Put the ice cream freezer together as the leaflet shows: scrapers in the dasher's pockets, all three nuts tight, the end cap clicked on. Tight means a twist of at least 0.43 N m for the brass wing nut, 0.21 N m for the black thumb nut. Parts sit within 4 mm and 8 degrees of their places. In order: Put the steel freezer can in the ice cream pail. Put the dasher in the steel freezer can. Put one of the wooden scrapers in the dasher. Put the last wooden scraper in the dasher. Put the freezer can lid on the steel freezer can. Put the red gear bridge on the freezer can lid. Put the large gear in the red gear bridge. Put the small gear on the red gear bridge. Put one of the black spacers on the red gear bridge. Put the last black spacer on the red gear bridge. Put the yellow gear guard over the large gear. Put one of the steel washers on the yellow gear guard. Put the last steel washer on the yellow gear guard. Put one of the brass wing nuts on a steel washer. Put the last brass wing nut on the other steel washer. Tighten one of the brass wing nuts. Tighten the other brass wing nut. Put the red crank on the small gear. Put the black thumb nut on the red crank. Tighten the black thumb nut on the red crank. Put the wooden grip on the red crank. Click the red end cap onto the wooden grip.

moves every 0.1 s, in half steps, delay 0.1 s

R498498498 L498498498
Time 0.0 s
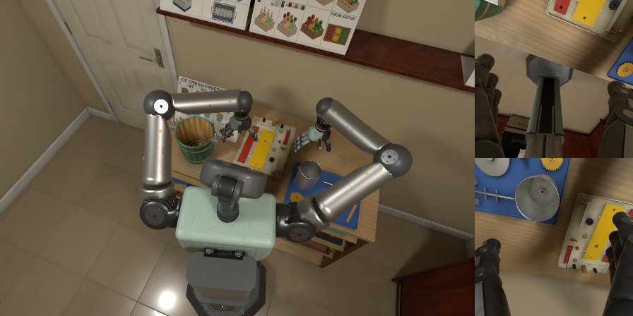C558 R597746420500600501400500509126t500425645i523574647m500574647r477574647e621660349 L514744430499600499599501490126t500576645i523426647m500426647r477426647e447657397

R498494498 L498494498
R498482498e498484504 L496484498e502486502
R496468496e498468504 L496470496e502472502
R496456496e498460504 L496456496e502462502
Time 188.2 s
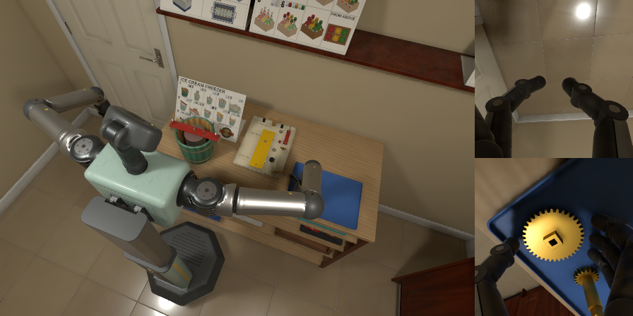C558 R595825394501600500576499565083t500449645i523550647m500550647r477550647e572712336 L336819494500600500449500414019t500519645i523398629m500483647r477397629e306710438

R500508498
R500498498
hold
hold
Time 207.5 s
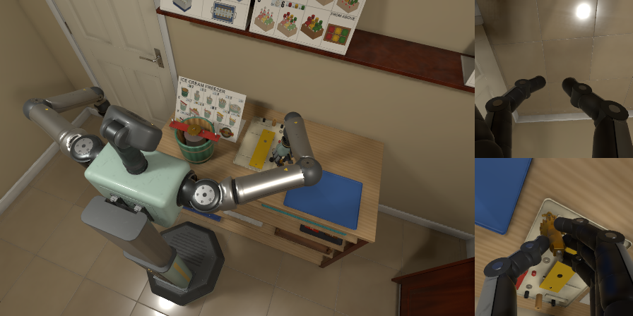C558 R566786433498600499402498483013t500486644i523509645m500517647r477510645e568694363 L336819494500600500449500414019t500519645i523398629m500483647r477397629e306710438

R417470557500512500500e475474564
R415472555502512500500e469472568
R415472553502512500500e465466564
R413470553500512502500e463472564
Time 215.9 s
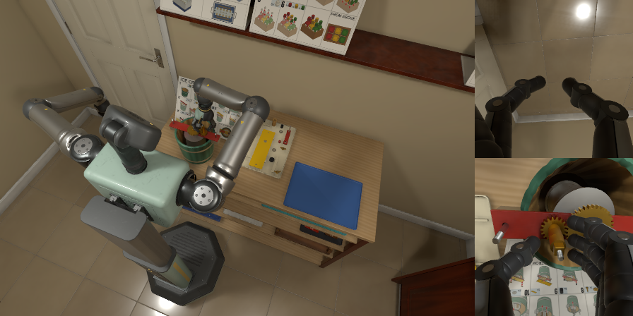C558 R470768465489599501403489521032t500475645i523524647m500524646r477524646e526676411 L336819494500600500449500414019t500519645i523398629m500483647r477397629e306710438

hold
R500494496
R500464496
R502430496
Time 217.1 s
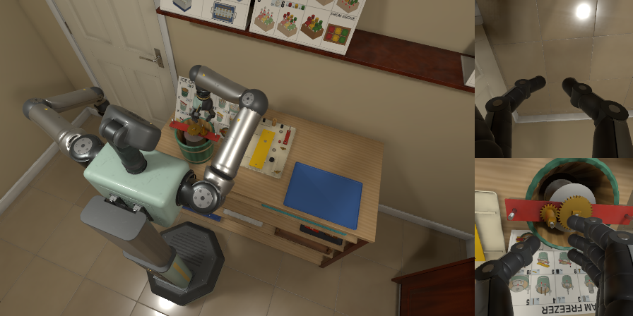C558 R469750466489599501403489521032t500475645i523524647m500524646r477524646e523664406 L336819494500600500449500414019t500519645i523398629m500483647r477397629e306709438

R500498494
R500498494
hold
hold
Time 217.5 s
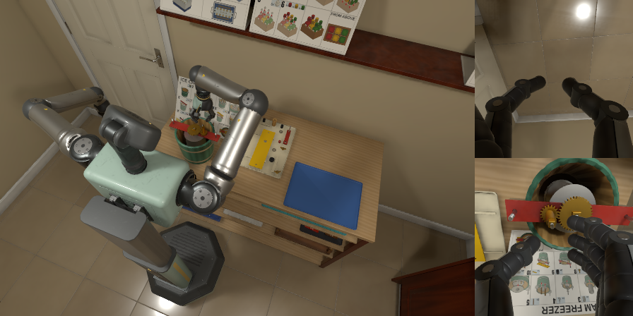C558 R469749465489599501403489521032t500475645i523524647m500524646r477524646e523664406 L336819494500600500449500414019t500519645i523398629m500483647r477397629e306709438

hold
B499497506
B498491517
B496483530
B495477540
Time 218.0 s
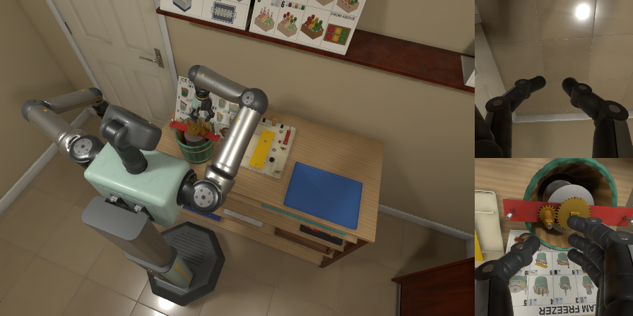C558 R467750466489599501402490517032t500475645i523524647m500524646r477524646e524664408 L333820490500600500452500412019t500519645i523398629m500483647r477397629e304709429

B494472550
B494467558
B493463567
B493460572
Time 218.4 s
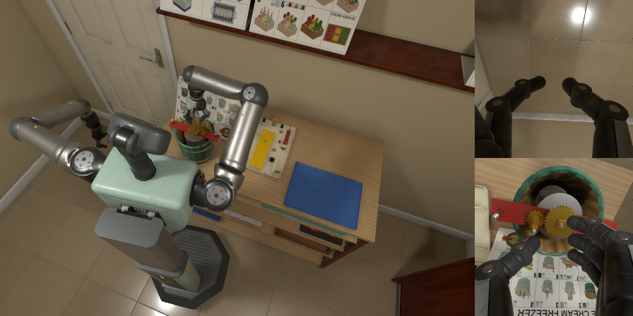C558 R459749464489599499401489501032t500475645i523524647m500524646r477524646e524664418 L323819466500600500466500406019t500519645i523398629m500483647r477397629e304709400

B493459574
B493458574
B493458574
B493460572
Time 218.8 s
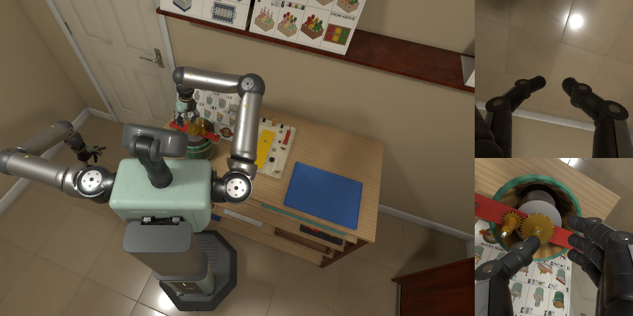C558 R448749460490599497403489478032t500475645i523524647m500524646r477524646e521664430 L315819431500600500489500401019t500519645i523398629m500483647r477397629e312709363

B493463568
B494466562
B495471552
B495476543
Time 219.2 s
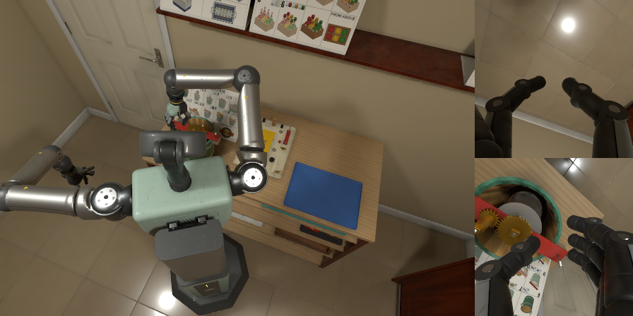C558 R439749454491599495409489459032t500475645i523524647m500524646r477524646e517664439 L314819400499600500509500400019t500519645i523398629m500483647r477397629e324709334

B496483531
B497490519
B499496508
hold
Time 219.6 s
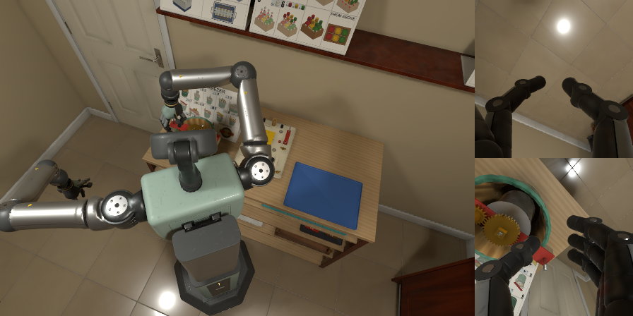C558 R436749452491599494413489452032t500475645i523524647m500524646r477524646e515664442 L316819387499600500517500401019t500519645i523398629m500483647r477397629e329709324

hold
hold
hold
hold
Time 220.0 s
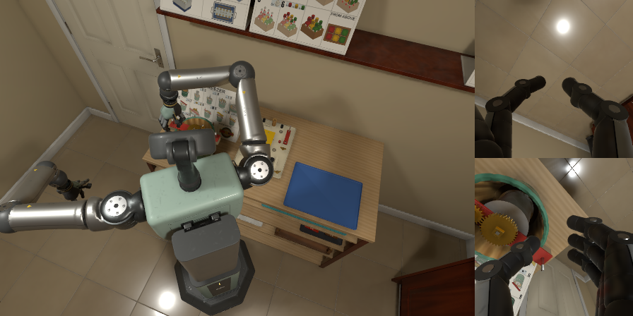C558 R435750452491599494413489452032t500475645i523524647m500524646r477524646e515664442 L315819387500600500517500401019t500519645i523398629m500483647r477397629e330709324

hold
hold
hold
Rt500497501i500504501m500502501r500504501
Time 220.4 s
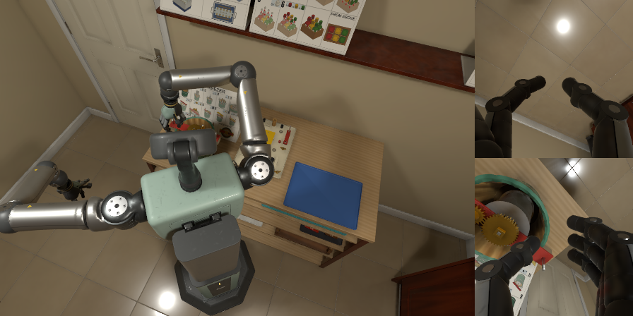C558 R436749452491599494413489452032t500475645i523524647m500524646r477524646e515664442 L316819387499600500517500401019t500519645i523398629m500483647r477397629e330709324

Rt500485504i500517503m500514504r500517503
Rt500471505i500548500m500532504r500548500
Rt500459501i500562491m500542500r500562491
Rt500462497i500556484m500537496r500556484
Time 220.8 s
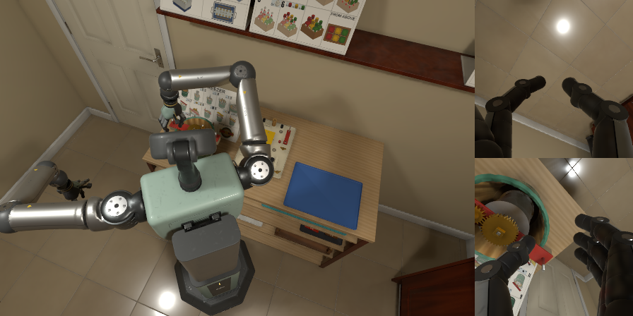C558 R436750452491599494413489452069t500458650i523552651m500544651r477552650e515664442 L316819387499600500517500401019t500519645i523398629m500483647r477397629e330709324

Ri500536481r500537482
Rt500485496i500518487
Ri500509493
Ri500505496m500501500r500504496
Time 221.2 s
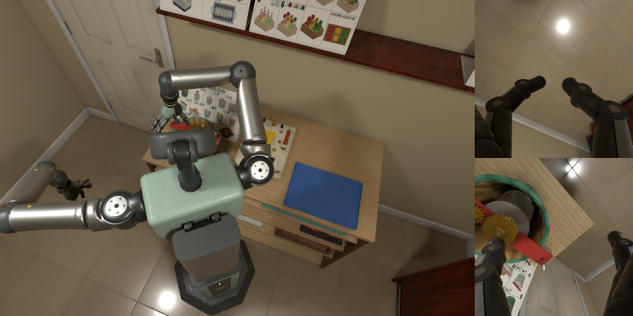C558 R436750452491599494413489452126t500427646i523599632m500573647r477599633e515664442 L316819387500600500517500401019t500519645i523398629m500483647r477397629e330709324

R508484502t500501499m500496500
R514460510500502500500t500506499m500492500
R530448528502506500500t500509499i500501499m500490500e518466482
R553454553504512502500t500511500m500490500e534462480
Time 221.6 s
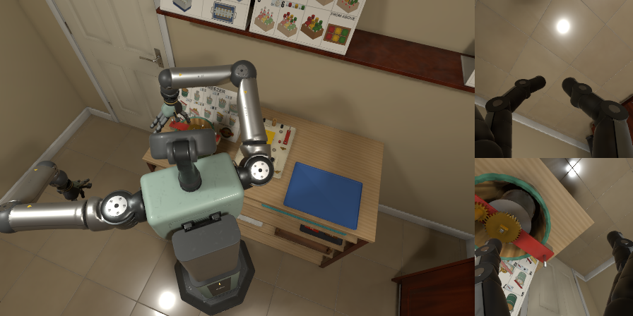C558 R437744454491599494412489453121t500429645i523601631m500568647r477598633e518660440 L316819387500600500517500401019t500519645i523398629m500483647r477397629e330709324

R571464569504516502500t500510500m500490500e546476487
R581476569502516500500t500508500m500489500e548492495
R587486563504514500500t500506500m500489500e550498499
R591500555504514500500t500506500m500489500e556504501
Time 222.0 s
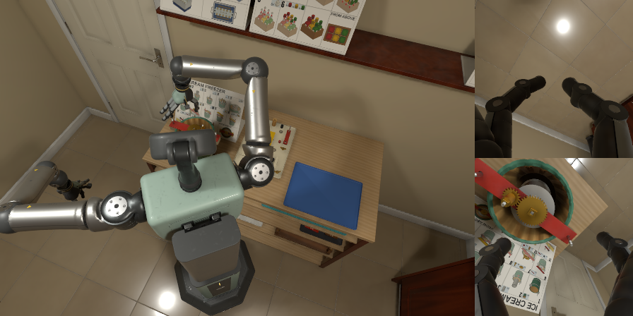C558 R453737468490599498408490463097t500440645i523601631m500555647r477598633e530656438 L316819387499600500517500401019t500519645i523398629m500483647r477397629e330709324

R595512545504516500500t500506500m500488500
R598526533504516498500t500507499m500488500
R600540523506516498500t500508499m500488500
R596550513504514498500t500509500m500489500
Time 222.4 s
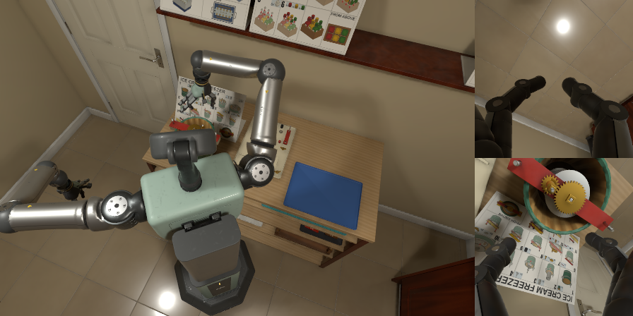C558 R473741478490600502404491474077t500447645i523601631m500542647r477598633e547660438 L316819387500600500517500401019t500519645i523398629m500483647r477397629e330709324

R592556503504514500500t500509500m500488500e572530495
R592560497504516500500t500509500m500488500e574540495
R592560495504516498500t500509500m500489500
R590562493504514498500t500509500m500495500
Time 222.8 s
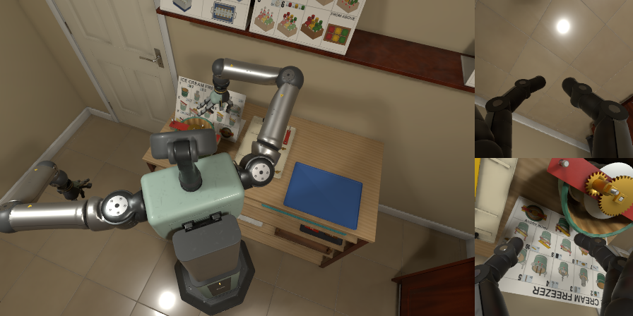C558 R493754479491599506401492485055t500456645i523601631m500528647r477598633e565669437 L316819387500600500517500401019t500519645i523398629m500483647r477397629e330709324

R588562493504514498500t500510500m500496500
R590562495504516498500t500511500
R590562499504516498500t500512500
R590560501504514500500t500502500m500498500
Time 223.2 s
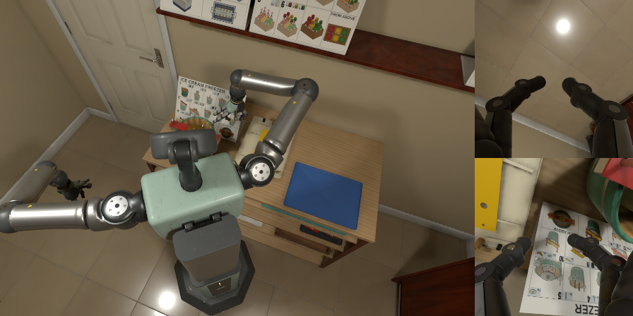C558 R513768478493599509400493496039t500466645i523601631m500523647r477598633e580680432 L316819387500600500517500401019t500519645i523398629m500483647r477397629e330709324

R592558505504514498500t500503499i500501499m500493498r500503497
R592554511504516498500t500502500i500502498m500499500r500504496e552558471
R592552519504516498500t500506500m500501500
R590550529504514498500t500505500
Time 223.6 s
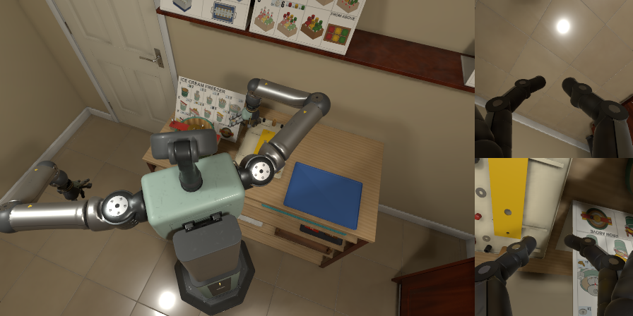C558 R533782481495599513401494508031t500471645i523600631m500520646r477598634e592692425 L316819387499600500517500401019t500519645i523398629m500483647r477397629e330709324

R584544539504514498500t500501500i500502498m500499500e518540488
R583542547504516498500t500502500i500503497m500501500e510540496
R577544559504516498500t500502500e498530508
R567542569504516498500e484524522
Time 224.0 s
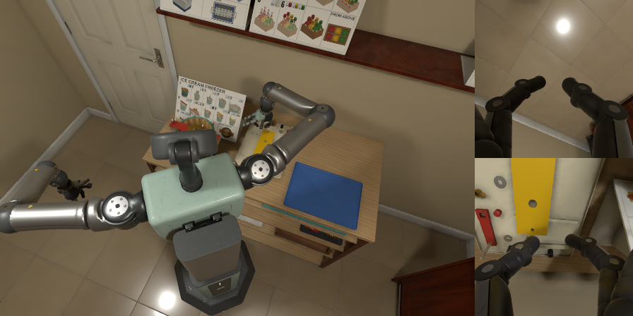C558 R552792491498599515402495519029t500474645i523600631m500521646r477598634e595700424 L316819387499600500517500401019t500519645i523398629m500483647r477397629e330709324

R553544575504514496500
R537546582504514496500
R519548588506516498500
R501552588506516498500
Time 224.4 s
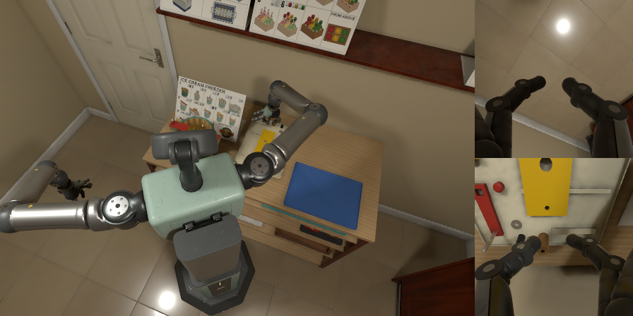C558 R563802508502599517405496530029t500476645i523600631m500522646r477598634e585704434 L316819387499600500517500401019t500519645i523398629m500483647r477397629e330710324

R487554584504514498500
R475554574504514498500
R473544554504510498500
R478526530504506498500
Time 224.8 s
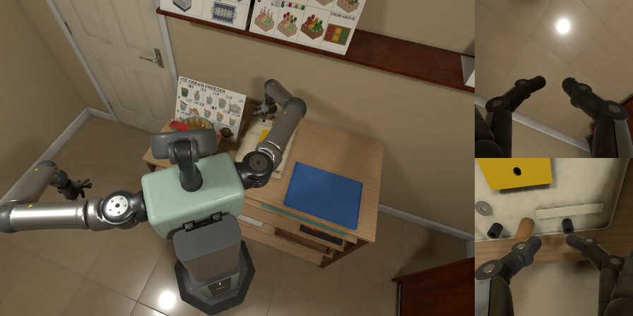C558 R560815526505598519409497541029t500476645i523600631m500522646r477598634e566713446 L316819387499600500517500401019t500519645i523398629m500483647r477397629e330710324

R488510512
hold
hold
hold
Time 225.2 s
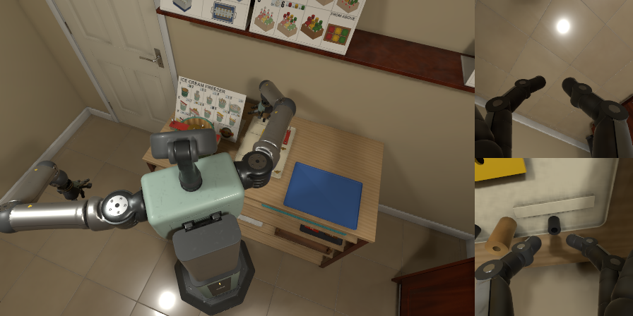C558 R558817529506598520409497542029t500476645i523600631m500522646r477598634e563714447 L316819387499600500517500401019t500519645i523398629m500483647r477397629e330710324

hold
hold
R498498498
R498498498
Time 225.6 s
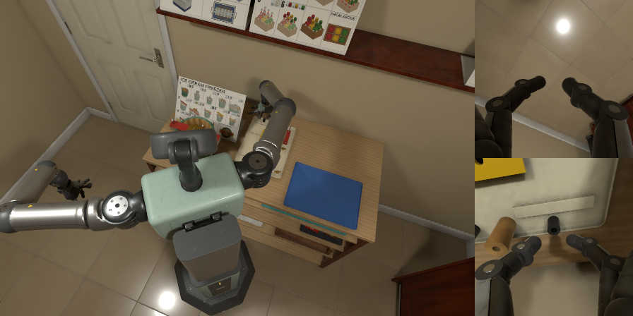C558 R558817529506598520409497542029t500476645i523600631m500522646r477598634e563714447 L316819387499600500517500401019t500519645i523398629m500483647r477397629e330710324

R498498498
hold
hold
hold
R500510502
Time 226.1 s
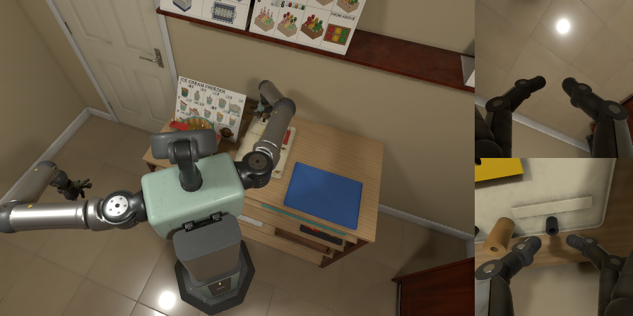C558 R558817529506598520409497542029t500476645i523600631m500522646r477598634e563714448 L316819387499600500517500401019t500519645i523398629m500483647r477397629e330710324

R500520504
R500522502
R502522500
R500522498
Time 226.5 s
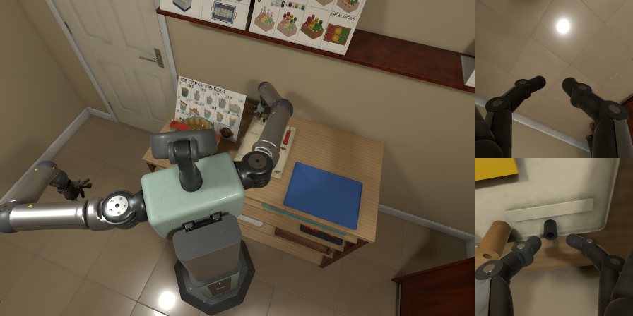C558 R557821530506598520409497542029t500476645i523600631m500522646r477598634e560718449 L316819387499600500517500401019t500519645i523398629m500483647r477397629e330710324

R500520498
hold
R502502496
R502498496
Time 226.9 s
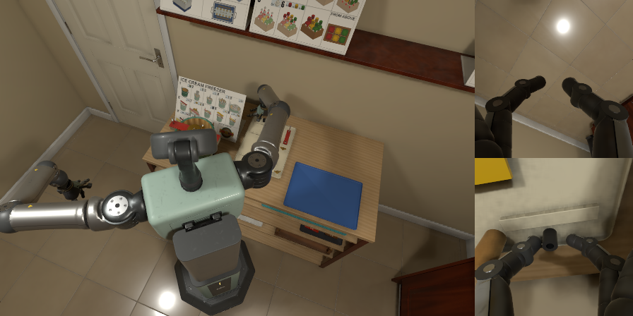C558 R557825531506598520409497542029t500476645i523600631m500522646r477598634e558720449 L316819387499600500517500401019t500519645i523398629m500483647r477397629e330710324

hold
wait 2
Rt500504500i500502498m500497500
R502498496500502500500t500507500m500493500
Rt500505500m500490500
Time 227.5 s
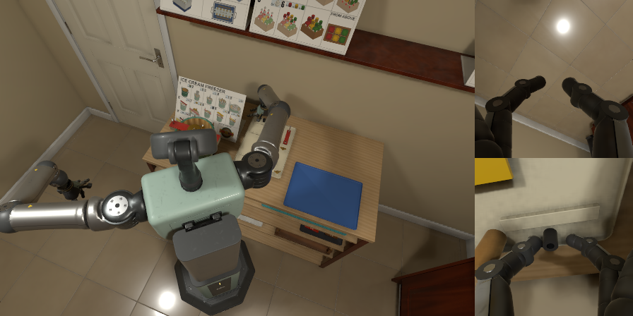C558 R557825530507598520410497543024t500478645i523600632m500520647r477598634e559720449 L316819387499600500517500401019t500519645i523398629m500483647r477397629e330710324

Rt500505500i500503497m500495500
Rt500505500m500495500
Rt500505500
Rt500502499i500503497m500495498
